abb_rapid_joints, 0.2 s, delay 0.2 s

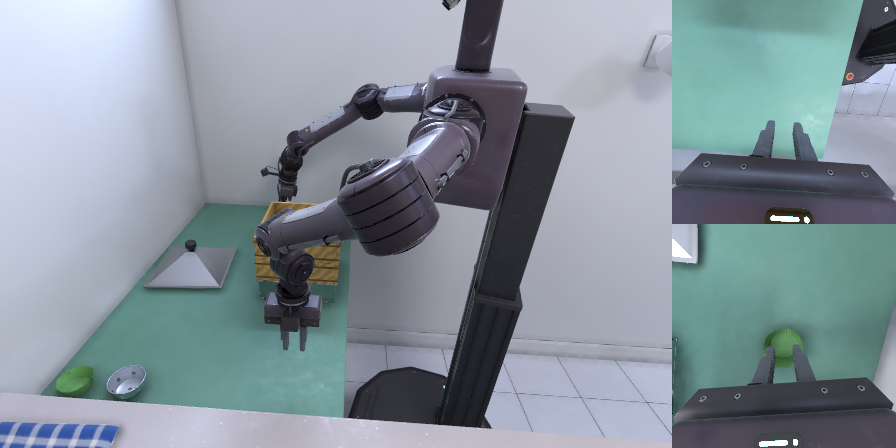R joints 82 25 -126 48 -39 17 97, 657 -257 72, 21 12 -97, 50 -87 1, 24. L joints 92 84 -126 118 -58 -15 44, 315 369 105, 0 0 -100, -97 -26 0, 25. Torso joints 848. Base. Camera 65 900 715, 26 -84 -47, -95 -32 3
T_ROB_R: MoveAbsJ [82.0,24.6,-126.0,48.4,-39.0,17.2,97.0], vmax, fine, tool0;
T_ROB_R: g_MoveTo 24.1;
T_ROB_L: MoveAbsJ [91.5,84.0,-126.3,117.5,-58.1,-15.3,44.1], vmax, fine, tool0;
T_ROB_L: g_MoveTo 25.0;
Set_torso [847.5];
Set_base [0.0,0.0,0.0];

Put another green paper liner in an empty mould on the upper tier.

T_ROB_R: MoveAbsJ [80.5,23.7,-126.0,46.6,-38.3,17.4,96.8], vmax, fine, tool0;
T_ROB_L: MoveAbsJ [91.5,83.9,-126.3,117.5,-58.1,-15.2,44.1], vmax, fine, tool0;
Set_base [0.1,0.0,0.0];
